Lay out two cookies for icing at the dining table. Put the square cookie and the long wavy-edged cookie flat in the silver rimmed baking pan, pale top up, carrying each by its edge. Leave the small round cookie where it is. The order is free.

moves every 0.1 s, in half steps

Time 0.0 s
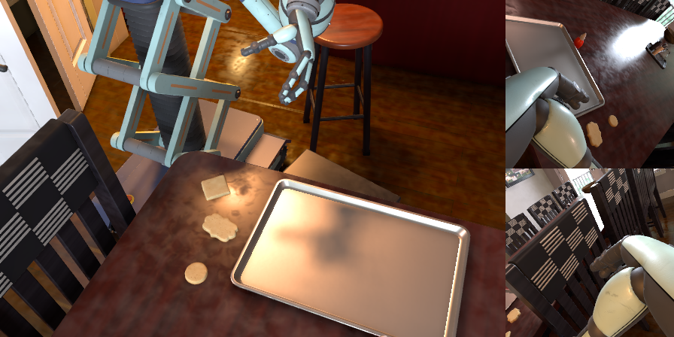C548 R355643445585549480477500403096t515488623i521606624m504606625r487607622e292644555 L498636436420539454441466574096t515512623i521394624m504394625r487393622e514676525

R502498504 L500498503
Lm500502500
Li498500500m500519499r500511501
Li496500500m500544485r500542494
R502498501 Li495500500m502555462r502563467
Lm502541456r503551448
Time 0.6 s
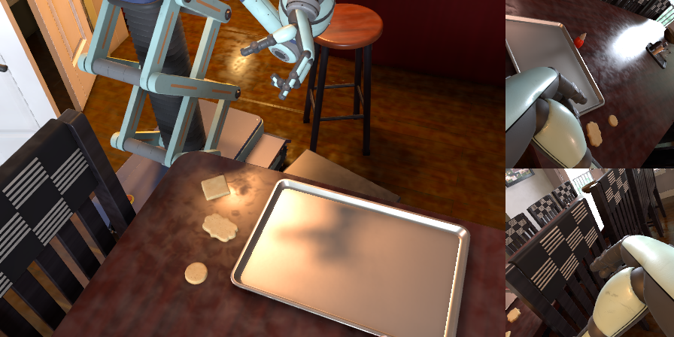C548 R355643445585549480477500403096t515488623i521606624m504606625r487607622e292644555 L498636436420539454442466574076t515512623i517395624m505447599r488449603e514676525

Li498500500m502518469r503524456
L503500502r501504478
Lm500501494r500501493
Li499500500m500500495r500499496
L503508495500502497500t500497501i500504501r500499497
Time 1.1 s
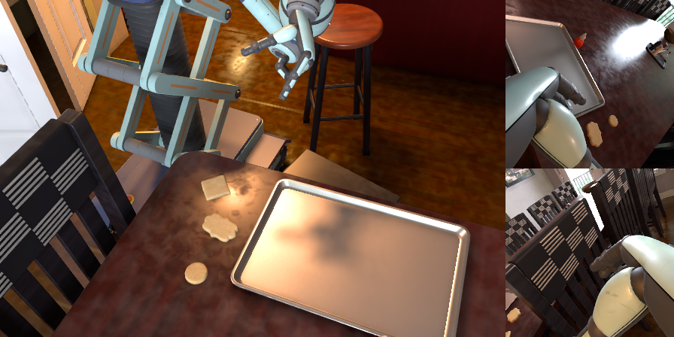C548 R355643445585549480477500403096t515488623i521606624m504606625r487607622e292644555 L498636436420539454442466574072t515512623i515395624m506456575r490460567e514676525

L504524483499504494500t500493501i500507501
L499544470498508489500t500490501i500509501
L487558464496514482500t500489500i500510500
L476568465495518477500t500491499i500510496
L466572471495520472500t500493497i500506498
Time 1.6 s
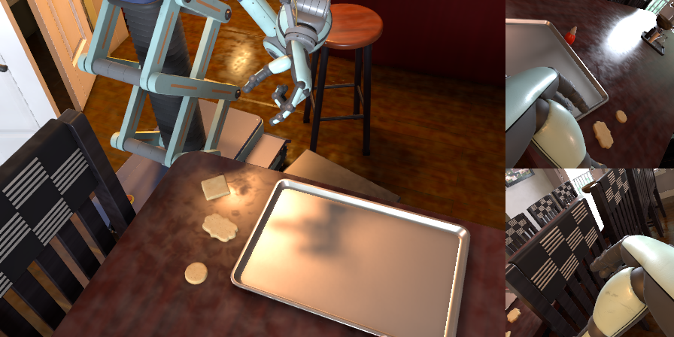C548 R355643445585549480477500403096t515488623i521606624m504606625r487607622e292644555 L495650427422549462446476581049t515498624i515411623m506456574r490460566e511678526

L462568478495522469500t500495496i500504495
L461566482495522469500t500496499i500502500
L461566482495522469500t500497502i500504500m500500498r500500498
L462568481494522471500t500500499i500500499m501500500r500500499
L464570482494522471500t500498499i500500501m501500500
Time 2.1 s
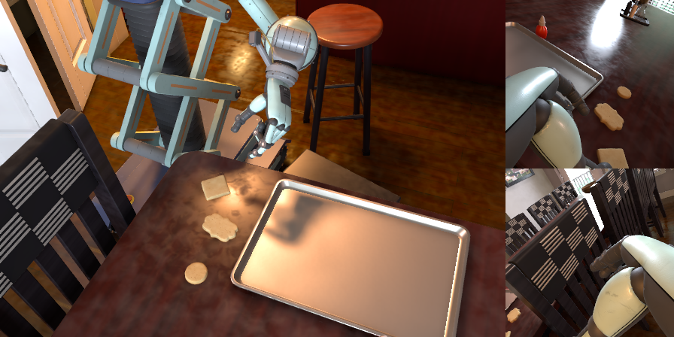C548 R355643445585549480477500403096t515488623i521606624m504606625r487607622e292644555 L485669422431568475460493591042t516493622i515415621m507456573r490460565e510678528

L466572483494518474500t500497499i500501502m500500499r500500499
L470562486497514480500t499501498i499499498m499500501r500500501
L477548491498508489500i500500497
L485530497499504494500t500502497m500500501
L493512500
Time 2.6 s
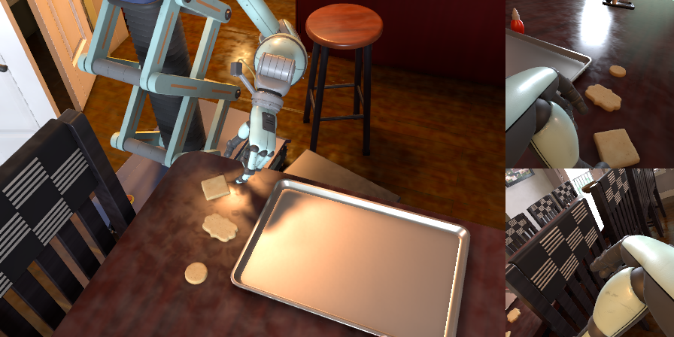C548 R355643445585549480477500403096t515488623i521606624m504606625r487607622e292644555 L479682419439576480468500595043t515493619i515414620m506456574r490460566e508679529

hold
Lt499500500
Lt499500500
hold
hold
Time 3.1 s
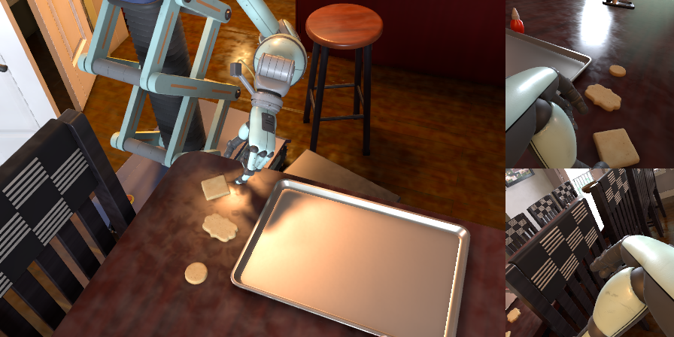C548 R355643445585549480477500403096t515488623i521606624m504606625r487607622e292644555 L479682419439576480468500595043t514493618i515414620m506456574r490460566e508679529

L504498505t501500500
hold
hold
hold
L490502497500500497500
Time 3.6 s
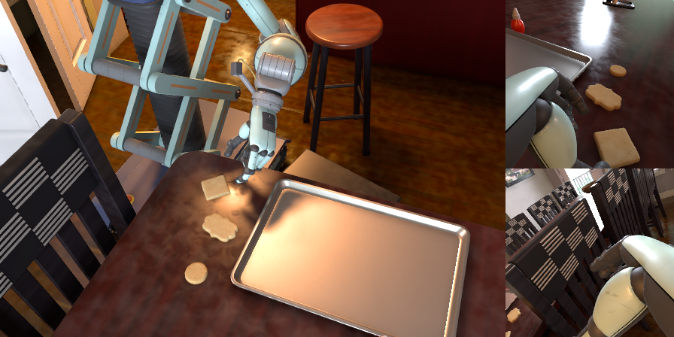C548 R355643445585549480477500403096t515488623i521606624m504606625r487607622e292644555 L479682419439576480468500595042t515493618i515414620m506456574r490460566e508679529

L477504494502500494500
L468510490503502490500
L465516487504502488500
L465526490504500488500
L471532492503500490500
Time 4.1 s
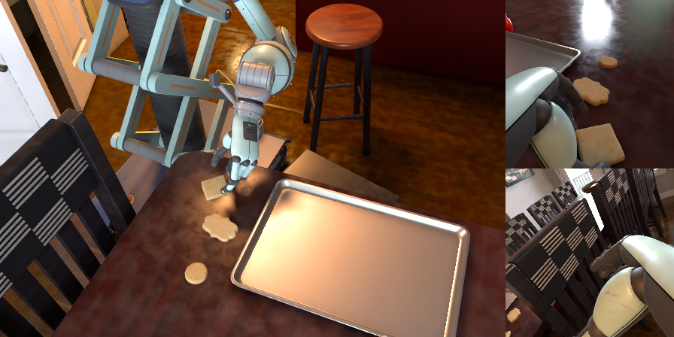C548 R355643445585549480477500403096t515488623i521606624m504606625r487607622e292644555 L471687416446582482469500595042t515493618i515414620m506456574r490460566e505681524

L482532497
L491530499500500497500
L497524500
L499516502500500500500
Lt499500500
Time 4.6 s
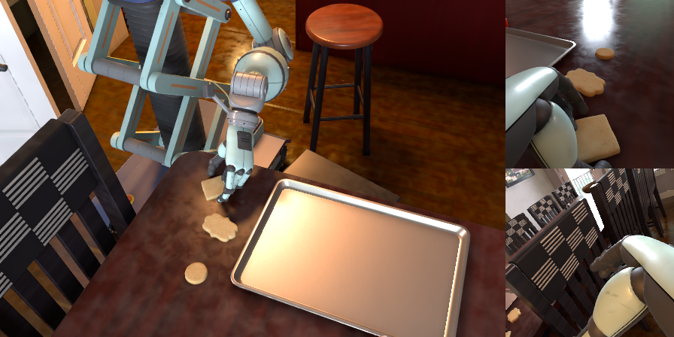C548 R355643446585549480477500403096t515488623i521606624m504606625r487607622e292644555 L469692415448583482469501595042t516492618i516414620m506456574r490460566e503682524

hold
Li499500500
Lt498501501
L499512502t498498497i499502497
L497514500t498495493i499505493
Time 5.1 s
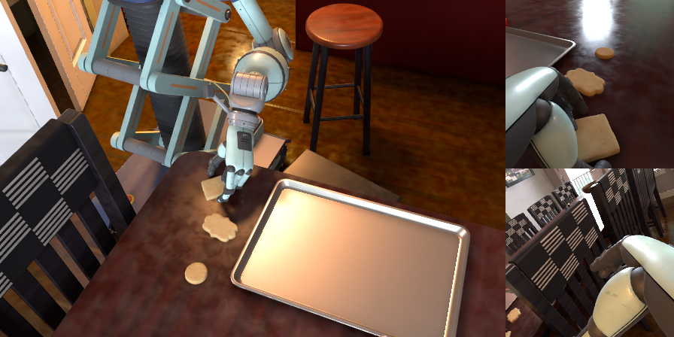C548 R355643446585549480477500403096t515488623i521606624m504606625r487607622e292644555 L469692415448583482469501595042t517492617i515414618m506456574r490460566e503682524

L493518500t499495492i500506492
L494516501t499495493i500506493
L496512499t500495495i501505495
L497508500t500495497i501505497
Lt499498499i500501500
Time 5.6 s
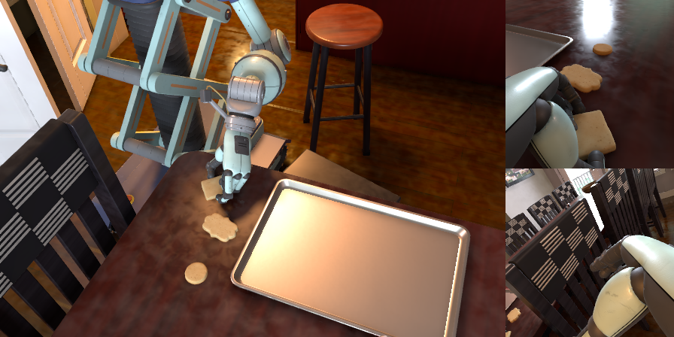C548 R355643446585549480477500403096t515488623i521606624m504606625r487607622e292644555 L467694415448584482469501595031t517485608i516421608m506456574r490460566e502683524

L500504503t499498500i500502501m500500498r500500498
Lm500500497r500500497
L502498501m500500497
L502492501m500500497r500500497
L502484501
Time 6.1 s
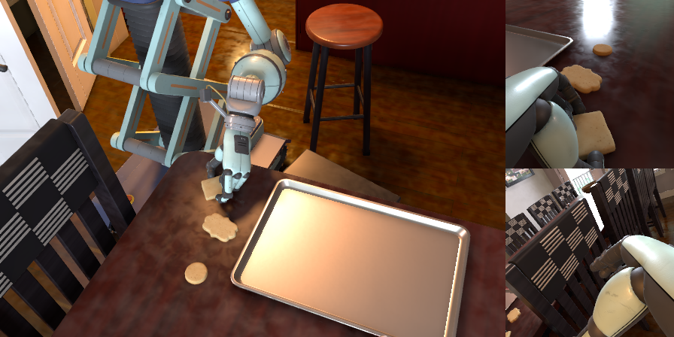C548 R355643445585549480477500403096t515488623i521606624m504606625r487607622e292644555 L467694415448584483469500595032t516485608i516420609m506456570r490460562e502683524

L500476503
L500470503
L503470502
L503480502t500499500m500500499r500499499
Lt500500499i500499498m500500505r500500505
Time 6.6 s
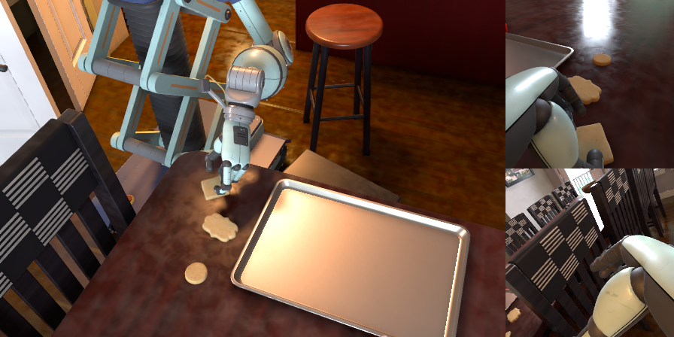C548 R355643445585549480477500403096t515488623i521606624m504606625r487607622e292644555 L467688415448583483469500595029t516483608i516423609m506456569r490459561e503682522

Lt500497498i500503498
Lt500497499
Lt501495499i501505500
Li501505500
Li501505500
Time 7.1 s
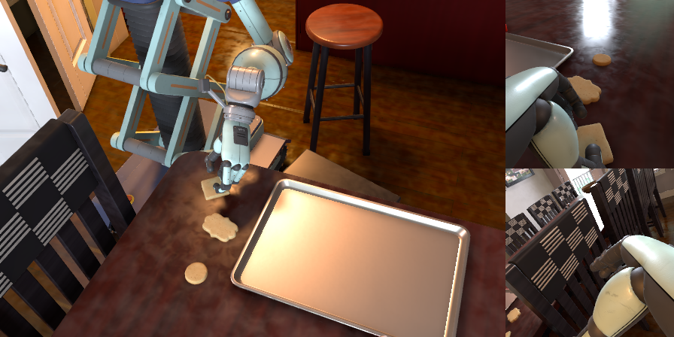C548 R355643445585549480477500403096t515488623i521606624m504606625r487607622e292644555 L467688415448583483469500595021t517478606i517428607m506456574r490460566e503682522

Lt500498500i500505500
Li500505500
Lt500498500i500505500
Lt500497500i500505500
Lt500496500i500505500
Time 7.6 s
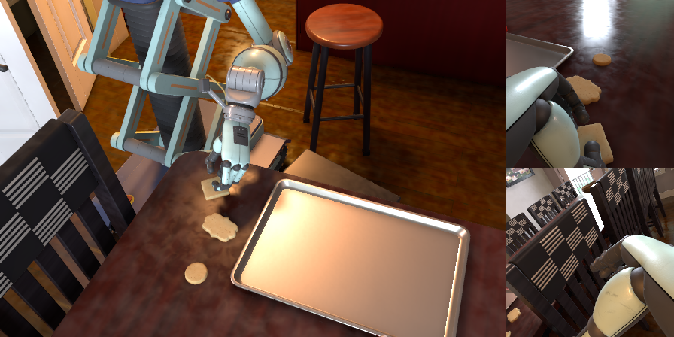C548 R355643445585549480477500403096t515488623i521606624m504606625r487607622e292644555 L467688415448583483469500595014t517475606i518436608m506456574r490460566e503682522

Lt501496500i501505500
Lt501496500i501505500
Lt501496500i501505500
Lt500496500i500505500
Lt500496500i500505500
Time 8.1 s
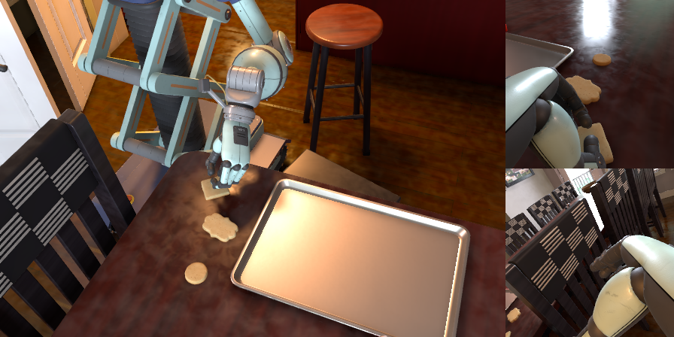C548 R355643445585549480477500403096t515488623i521606624m504606625r487607622e292644555 L467688415448583483469500595004t518469606i519443608m506456574r490460566e503682522

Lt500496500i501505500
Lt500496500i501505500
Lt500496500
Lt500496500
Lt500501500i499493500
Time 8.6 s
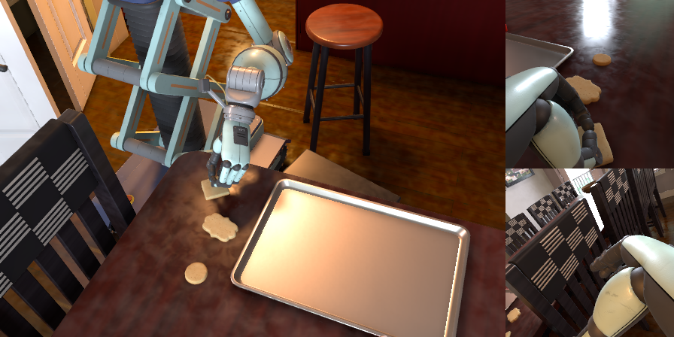C548 R355643445585549480477500403096t515488623i521606624m504606625r487607622e292644555 L467688415448583483469500595000t518463607i520448608m506456574r490460566e503682522

L502498501t500505500i499489500
L502496501501500498500t500509501i498487500
L503496502t499510500i498488500
Lt499510500i498489499
L502498504498502499500t499511500i499489500
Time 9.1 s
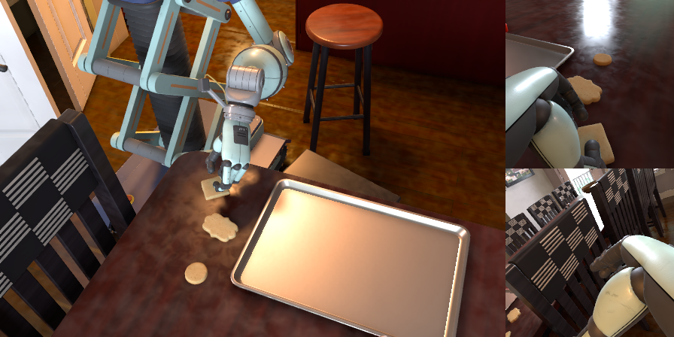C548 R355643445585549480477500403096t515488623i521606624m504606625r487607622e292644555 L468688415449584483469500595018t517476607i517430607m506456574r490460566e503682521

L502496504500502497500t498510501i498489501
Lt497512507i498489507
L503496502501500498500t498511510i499491510
Lt499508509
L503496502t499504504i500497504
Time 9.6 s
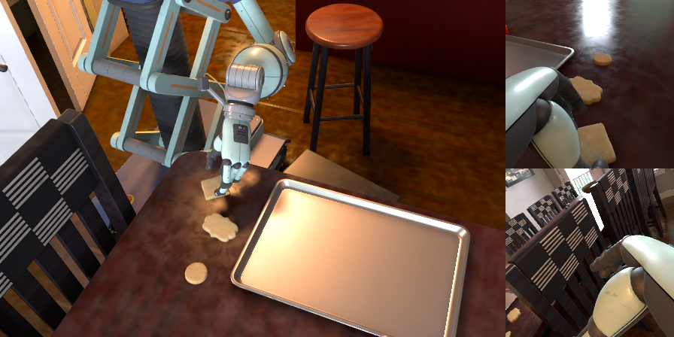C548 R355643445585549480477500403096t515488623i521606624m504606625r487607622e292644555 L468687415450585484470500595041t514492617i515415618m506456574r490460566e504682521

L503496502501502498500t499501502
Lt501500501
L502498504t501500500
L502498504500500497500
hold
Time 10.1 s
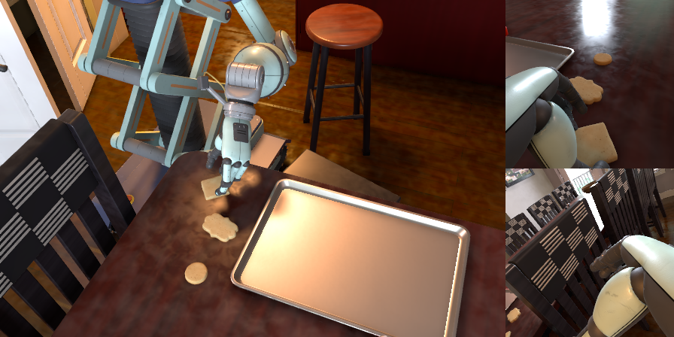C548 R355643445585549480477500403096t515488623i521606624m504606625r487607622e292644555 L468687416452586485470500596042t515492618i515414618m506456574r490460566e505681520

L503496502
hold
L503498502501500498500
hold
hold
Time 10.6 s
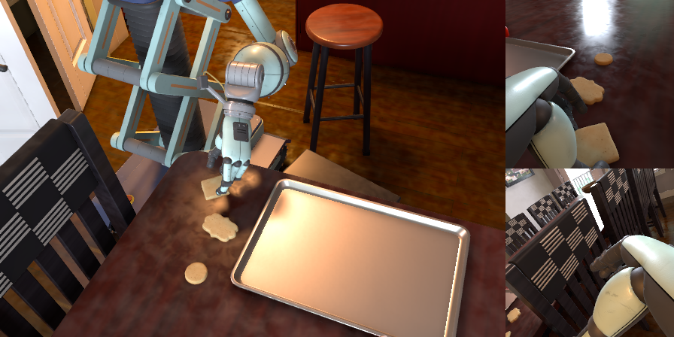C548 R355643445585549480477500403096t515488623i521606624m504606625r487607622e292644555 L469686416452587485470500596042t515492618i515414618m506456574r490460566e505681520

L500508503
L500516503
L500524503
L500524500
L502522501
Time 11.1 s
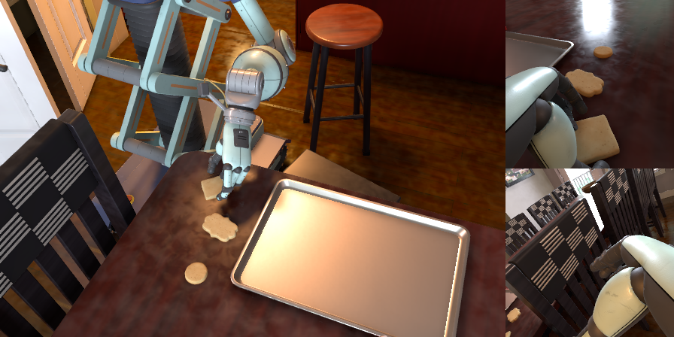C548 R355643445585549480477500403096t515488623i521606624m504606625r487607622e292644555 L469691416452587485470500596042t515492618i515414618m506456574r490460566e504682522

L500514503
L500508503
hold
hold
L497508500t499499497i500503497
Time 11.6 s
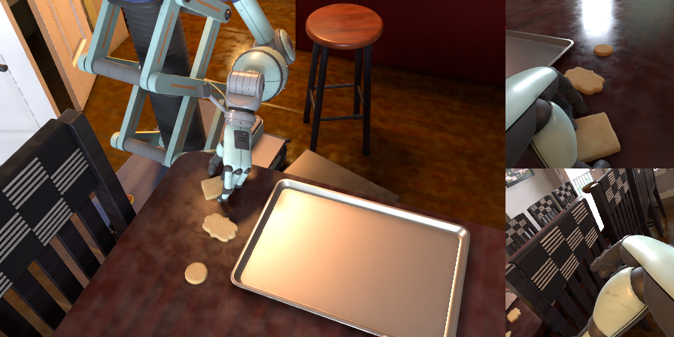C548 R355643446585549480477500403096t515488623i521606624m504606625r487607622e292644555 L469692416452587485471500596042t516492617i515414618m506456574r490460566e504682522

L496510502t499495493i500506493
L494512501t500495493i500506493
L496510499t500494493i501505493
L497506500t500495495i501504495
L499504502t500499500i500499500
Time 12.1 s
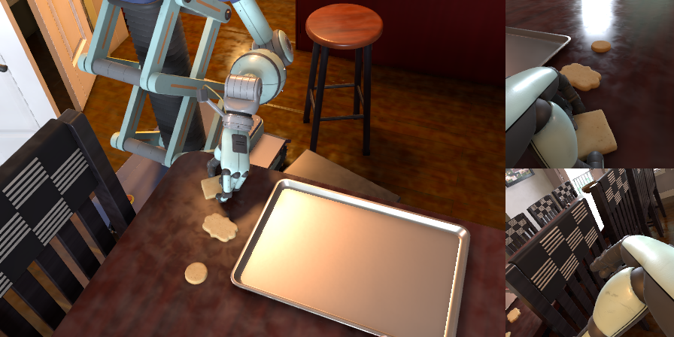C548 R355643445585549480477500403096t515488623i521606624m504606625r487607622e292644555 L467694416452587485470500596032t516485608i516420608m506456574r490460566e503682523

L500502500t500499502i500502501m500500499r500500499
Lm500500497r500500497
Lt500498500i501504499
Lm500500497r500500497
Lm500500497r500500497
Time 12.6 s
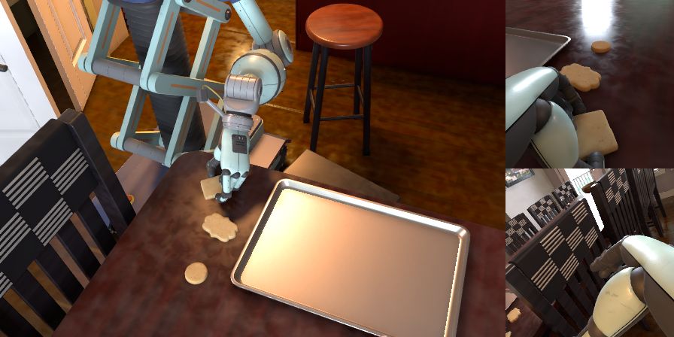C548 R355643446585549480477500403096t515488623i521606624m504606625r487607622e292644555 L467694415452587485470500596032t516486609i516421609m506456571r490460563e503682522

L500502503
hold
hold
L500496503
L500492503
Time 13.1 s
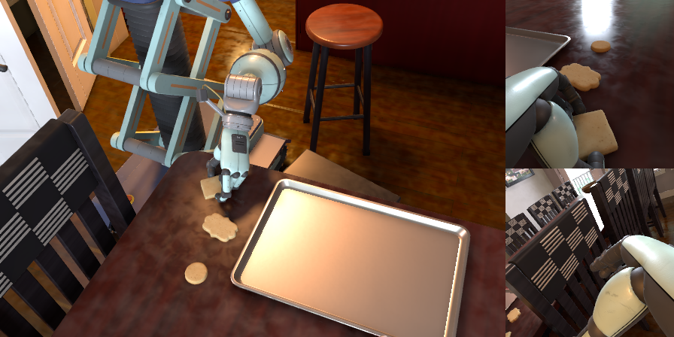C548 R355643445585549480477500403096t515488623i521606624m504606625r487607622e292644555 L467694416452587486471500596032t516486609i516421609m506456569r490460561e503682522

L502484501
L502476501
L502470501
L502470501
L502480501
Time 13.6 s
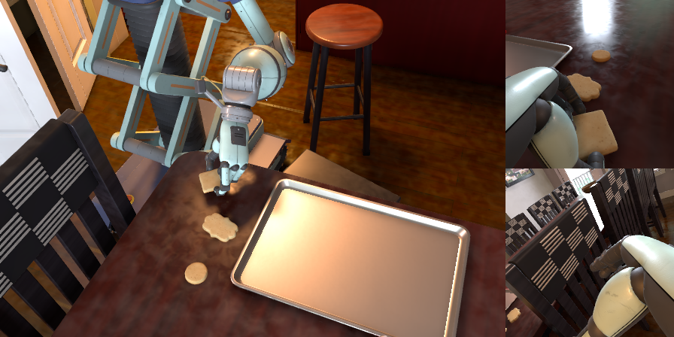C548 R355643445585549480477500403096t515488623i521606624m504606625r487607622e292644555 L467688415452587485470500595032t516486609i516421609m506456569r490460561e504682520

hold
L500496503
hold
L502496501
L508482496499500502500
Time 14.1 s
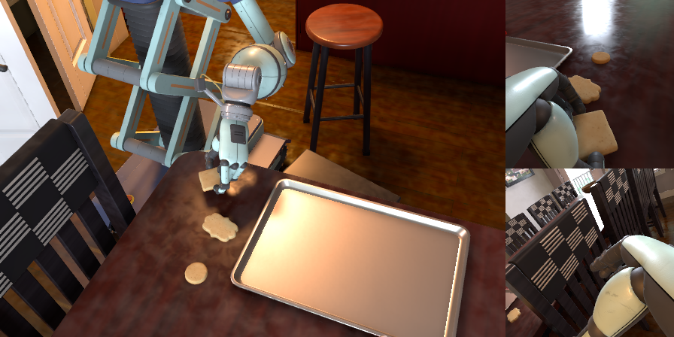C548 R355643445585549480477500403096t515488623i521606624m504606625r487607622e292644555 L467687415452587485470500596032t516486609i516421609m506456569r490460561e504682520

L519468491499500504500
L540460479497498510500
L560462467496498517500
L579470455493496524500
L589480448491496526500
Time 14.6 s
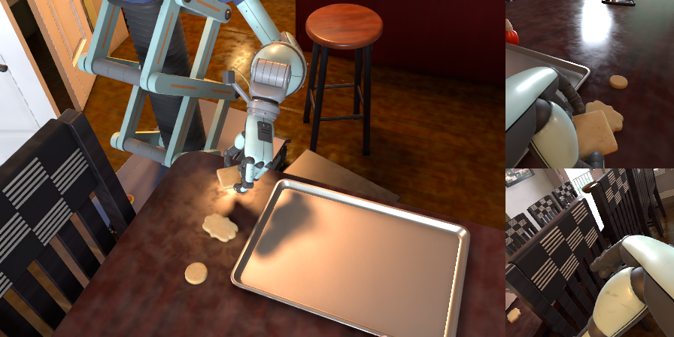C548 R355643445585549480477500403096t515488623i521606624m504606625r487607622e292644555 L481678407441579481469500595032t516486609i516421609m506456569r490460561e509679514

L595490442493494520500
L595498442496494509500
L589510443501494496500
L589518443506494482500
L579532448509494474500
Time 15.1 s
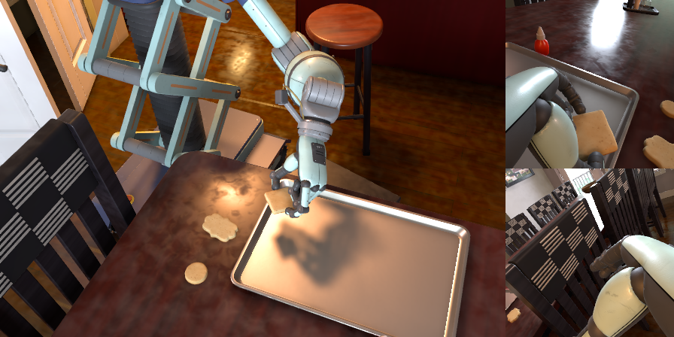C548 R355643445585549480477500403096t515488623i521606624m504606625r487607622e292644555 L504681392443579479465500594032t516486609i516421609m506456569r490460561e516673504

L569544456510496473500
L548550470508498479500
L530548482503498485500
L515540493
L506528499500500497500
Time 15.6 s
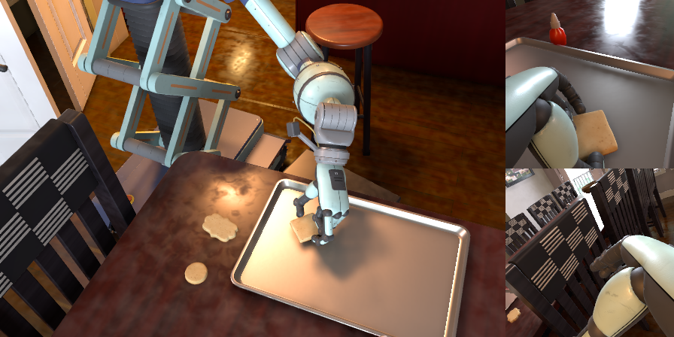C548 R355643445585549480477500403096t515488623i521606624m504606625r487607622e292644555 L514693386454587482463500593032t516486609i516421609m506456569r490460561e519669498

L500514503
hold
hold
L500500503t500499500i500501500
L500496503t500500501i500501500
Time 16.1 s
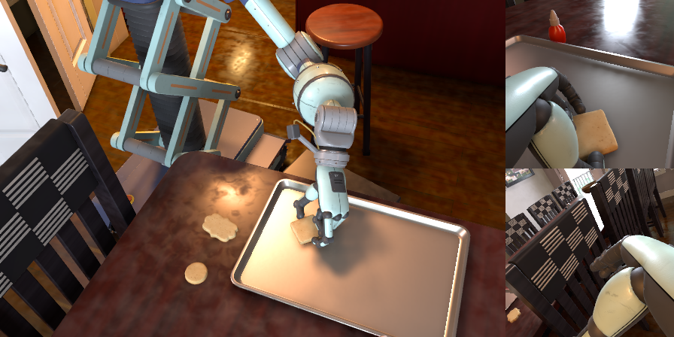C548 R355643445585549480477500403096t515488623i521606624m504606625r487607622e292644555 L514694386455587482464500593032t516486608i516421609m506456569r490460561e519670498

L503494502t500501501i500500501
L503490502t500501502i500499502
L505488503t500501502i500499503
L505486503t500502503i500498503
L505480503t500505507i500496507m500500502r500500502
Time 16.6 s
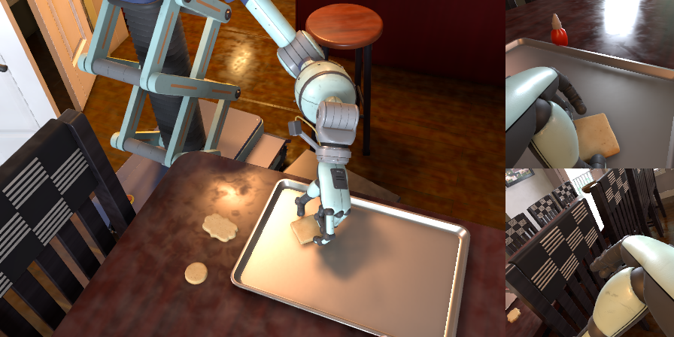C548 R355643445585549480477500403096t515488623i521606624m504606625r487607622e292644555 L515691386455587482464500593036t516488612i516418613m506456569r490460561e520669498

L502472504t499504507i499496507m500500503r500500503
L499462502500504503500t499503505i499496506m500500504r500500504
L494458501498510506500m500500503
L487458501497518510500t500501501r500500502
L480462500498524516500m500500501
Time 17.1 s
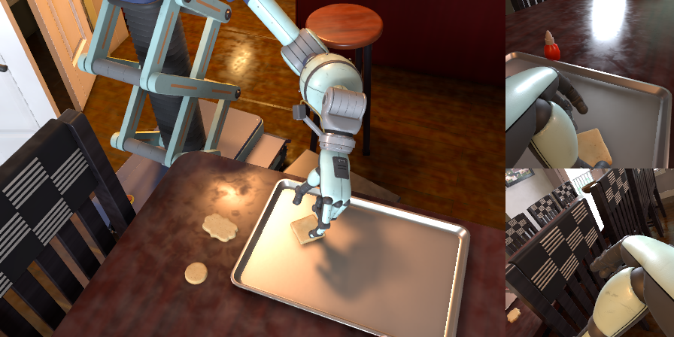C548 R355643445585549480477500403096t515488623i521606624m504606625r487607622e292644555 L513682386449585486472499596043t515492619i515413620m506456574r490460566e522666496

L474468499499528519500
L470474498496530519500
L465478497497532518500
L463482496500532514500
L463486496500532510500
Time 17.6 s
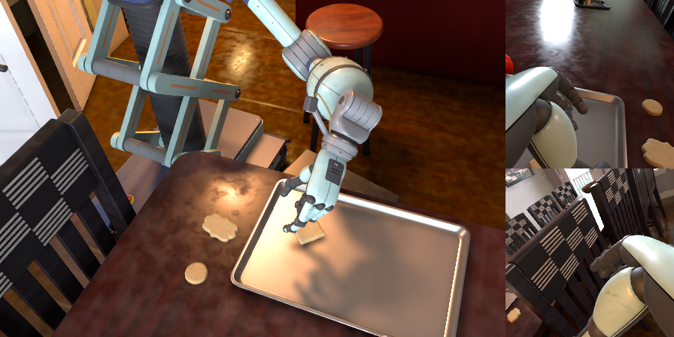C548 R355643445585549480477500403096t515488623i521606624m504606625r487607622e292644555 L504676385435576501500498600043t516493619i515413620m506456574r490460566e523662488

L460492498501532508500
L455494497499534504500
L455496497497534500500
L454500499496534495500
L451504500497534493500
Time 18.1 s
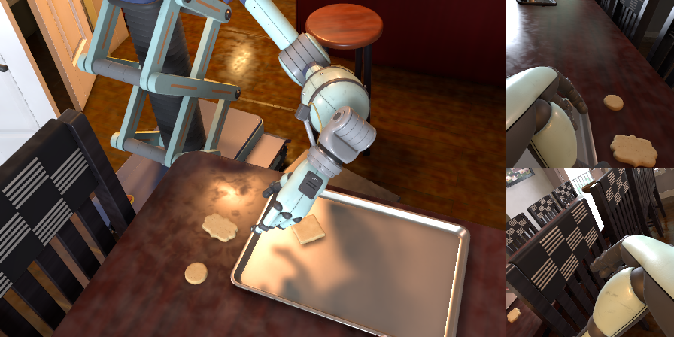C548 R355643445585549480477500403096t515488623i521606624m504606625r487607622e292644555 L492675384438576520531500595043t516493619i515413620m506456574r490460566e520658478

L452512502496530492500
L456518503495524494500
L465524504496514495500
L474524506498506496500
L487516505
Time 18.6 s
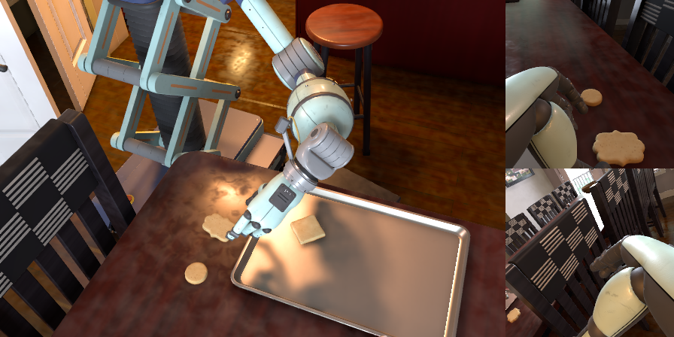C548 R355643445585549480477500403096t515488623i521606624m504606625r487607622e292644555 L482681385446579527545500589043t516493619i515413620m506456574r490460566e517657473

hold
hold
hold
L490500507498500499500
L478504514496500495500
L467510518494500491500
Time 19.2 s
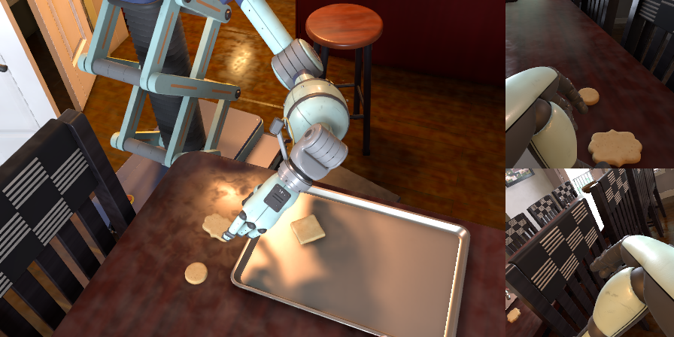C548 R355643445585549480477500403096t515488623i521606624m504606625r487607622e292644555 L480682386447581526545500589043t516493619i515413620m506456574r490460566e516659475

L465516522494500488500
L466526520495502489500
L473532517494502491500
L483532510
L490530507
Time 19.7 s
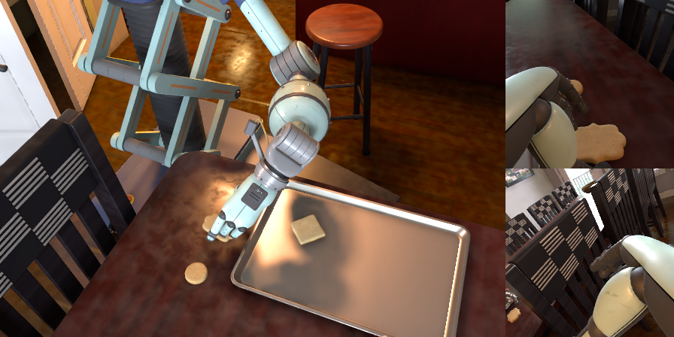C548 R355643445585549480477500403096t515488623i521606624m504606625r487607622e292644555 L473689389454586523546501589043t516493619i515413620m506456574r490460566e515664480

L497524505
L499516504
L500508503
Lt499500500
hold
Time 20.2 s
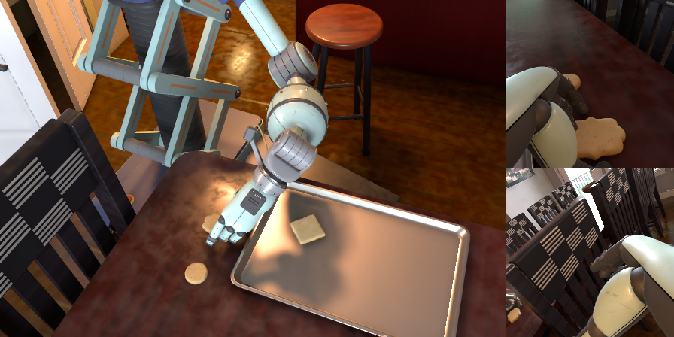C548 R355643446585549480477500403096t515488623i521606624m504606625r487607622e292644555 L472692389454586523546501589043t516493619i515414620m506456574r490460566e514665480

hold
L499506504t499496495i500503495
L497508505t499495492i500505492
L497510505t499495492
L497506505t500495493i501504492
L497504505t501495495i501504495
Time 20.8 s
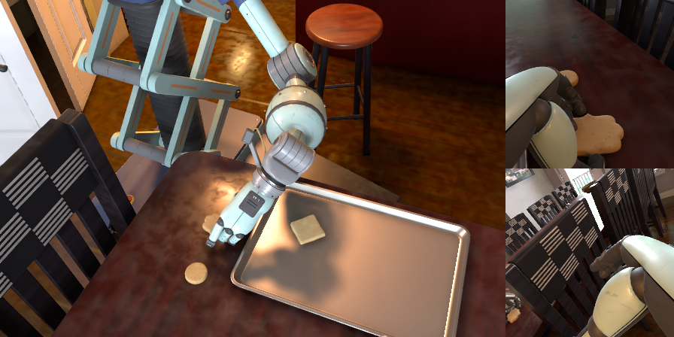C548 R355643445585549480477500403096t515488623i521606624m504606625r487607622e292644555 L471694390454586523546501589033t516486609i516420610m506456574r490460566e514666481

L497502505t501495496i501505496
L498502503t500499499i500501500
L499500504t500498500i500503500m500500499r500500499
Lm500500497r500500497
hold
